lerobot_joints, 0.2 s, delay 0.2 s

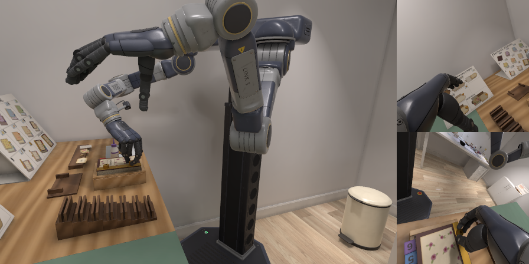R joints 41 70 -93 85 105 -70 -72, 431 -85 82, 0 0 -100, -32 95 0, 9, tips 14 34 124, 24 58 125, 6 58 125, -10 41 58, -21 40 53. L joints 19 56 -2 83 57 -93 -22, 599 177 338, 20 -45 -87, -73 52 -44, 96, tips 15 12 123, 21 -106 124, 4 -106 125, -13 -107 122, -28 -104 102. Torso joints 594. Base. Camera 782 568 371, -69 -67 -25, -70 71 2
{"right_j1.pos": 41.4, "right_j2.pos": 69.7, "right_j3.pos": -93.4, "right_j4.pos": 84.6, "right_j5.pos": 104.6, "right_j6.pos": -70.4, "right_j7.pos": -71.6, "right_grip.pos": 9, "right_thumb_x.pos": 14.3, "right_thumb_y.pos": 33.5, "right_thumb_z.pos": 124.0, "right_index_x.pos": 24.0, "right_index_y.pos": 57.5, "right_index_z.pos": 125.1, "right_middle_x.pos": 6.4, "right_middle_y.pos": 57.5, "right_middle_z.pos": 125.3, "right_ring_x.pos": -9.9, "right_ring_y.pos": 40.6, "right_ring_z.pos": 58.2, "right_little_x.pos": -21.4, "right_little_y.pos": 39.9, "right_little_z.pos": 52.7, "left_j1.pos": 19.4, "left_j2.pos": 55.6, "left_j3.pos": -2.0, "left_j4.pos": 82.9, "left_j5.pos": 57.3, "left_j6.pos": -93.5, "left_j7.pos": -22.4, "left_grip.pos": 100, "left_thumb_x.pos": 15.0, "left_thumb_y.pos": 12.0, "left_thumb_z.pos": 123.1, "left_index_x.pos": 21.1, "left_index_y.pos": -105.6, "left_index_z.pos": 124.2, "left_middle_x.pos": 4.0, "left_middle_y.pos": -106.2, "left_middle_z.pos": 125.3, "left_ring_x.pos": -12.6, "left_ring_y.pos": -106.9, "left_ring_z.pos": 121.5, "left_little_x.pos": -28.1, "left_little_y.pos": -104.4, "left_little_z.pos": 102.2, "t1.pos": 593.8, "forward.pos": 0.0, "left.pos": 0.0, "turn_left.pos": 0.0}

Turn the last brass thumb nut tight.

{"right_j1.pos": 54.0, "right_j2.pos": 66.8, "right_j3.pos": -100.1, "right_j4.pos": 104.6, "right_j5.pos": 73.3, "right_j6.pos": -50.6, "right_j7.pos": -14.2, "right_grip.pos": 0, "right_thumb_x.pos": 17.0, "right_thumb_y.pos": 48.6, "right_thumb_z.pos": 119.2, "right_index_x.pos": 22.3, "right_index_y.pos": 49.3, "right_index_z.pos": 122.3, "right_middle_x.pos": 5.9, "right_middle_y.pos": 49.2, "right_middle_z.pos": 121.2, "right_ring_x.pos": -9.9, "right_ring_y.pos": 41.5, "right_ring_z.pos": 56.2, "right_little_x.pos": -21.6, "right_little_y.pos": 41.7, "right_little_z.pos": 50.6, "left_j1.pos": 19.4, "left_j2.pos": 55.6, "left_j3.pos": -2.0, "left_j4.pos": 82.8, "left_j5.pos": 57.2, "left_j6.pos": -93.4, "left_j7.pos": -22.4, "left_grip.pos": 100, "left_thumb_x.pos": 15.0, "left_thumb_y.pos": 12.0, "left_thumb_z.pos": 123.1, "left_index_x.pos": 21.1, "left_index_y.pos": -105.6, "left_index_z.pos": 124.2, "left_middle_x.pos": 4.0, "left_middle_y.pos": -106.2, "left_middle_z.pos": 125.3, "left_ring_x.pos": -12.6, "left_ring_y.pos": -106.9, "left_ring_z.pos": 121.5, "left_little_x.pos": -28.1, "left_little_y.pos": -104.4, "left_little_z.pos": 102.2, "t1.pos": 593.6, "forward.pos": 0.0, "left.pos": -0.1, "turn_left.pos": 0.0}
